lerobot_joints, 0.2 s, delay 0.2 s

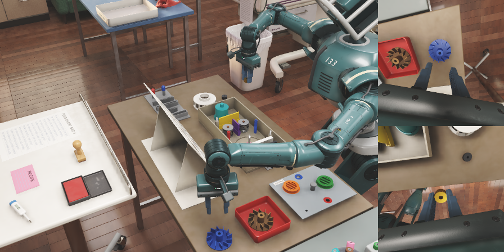R joints 94 66 -89 127 -86 93 -150, 355 -252 132, 1 0 -100, 52 -86 0, 23. L joints 87 51 -76 48 -99 98 -94, 553 498 136, -1 0 -100, 100 0 -1, 38. Torso joints 388. Base. Camera 624 1285 1008, 0 -81 -59, -100 3 -4
{"right_j1.pos": 94.0, "right_j2.pos": 66.4, "right_j3.pos": -88.7, "right_j4.pos": 127.4, "right_j5.pos": -86.0, "right_j6.pos": 92.9, "right_j7.pos": -149.9, "right_grip.pos": 21, "left_j1.pos": 87.2, "left_j2.pos": 51.3, "left_j3.pos": -76.2, "left_j4.pos": 48.3, "left_j5.pos": -98.9, "left_j6.pos": 97.9, "left_j7.pos": -93.6, "left_grip.pos": 34, "t1.pos": 387.9, "forward.pos": 0.0, "left.pos": 0.0, "turn_left.pos": 0.0}

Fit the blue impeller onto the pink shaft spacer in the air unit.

{"right_j1.pos": 94.0, "right_j2.pos": 66.4, "right_j3.pos": -88.7, "right_j4.pos": 127.4, "right_j5.pos": -86.0, "right_j6.pos": 92.9, "right_j7.pos": -149.9, "right_grip.pos": 0, "left_j1.pos": 79.8, "left_j2.pos": 52.6, "left_j3.pos": -76.4, "left_j4.pos": 49.5, "left_j5.pos": -97.9, "left_j6.pos": 90.5, "left_j7.pos": -93.7, "left_grip.pos": 34, "t1.pos": 387.9, "forward.pos": 0.1, "left.pos": 0.1, "turn_left.pos": 0.0}
